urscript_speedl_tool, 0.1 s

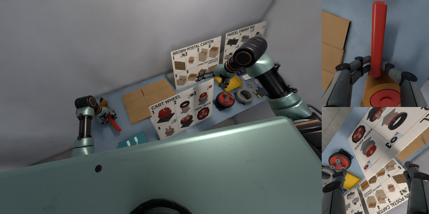R 267 479 373, -9 97 23, -95 -15 27, 126, tips 0 -75 146, 12 74 147, -12 74 147. L -341 733 256, 15 99 -2, -73 10 -67, 16, tips 0 18 145, 12 -16 146, -12 -16 146. Base. Camera 787, 0 90 43, 100 0 0

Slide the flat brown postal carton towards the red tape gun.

speedl(in_tool([0.000, 0.000, 0.000, 0.00, 0.00, 0.00]), a=5) # right
rq_move(0) # right
set_thumb([0.000, 0.000, 0.000]) # right
set_index([0.000, 0.000, 0.000]) # right
set_middle([0.000, 0.000, 0.000]) # right
speedl(in_tool([0.006, -0.073, -0.073, 0.41, 0.44, -0.41]), a=5) # left
rq_move(252) # left
set_thumb([0.000, 0.000, 0.000]) # left
set_index([0.000, 0.000, 0.000]) # left
set_middle([0.000, 0.000, 0.000]) # left
set_base([0.000, 0.000, 0.00])
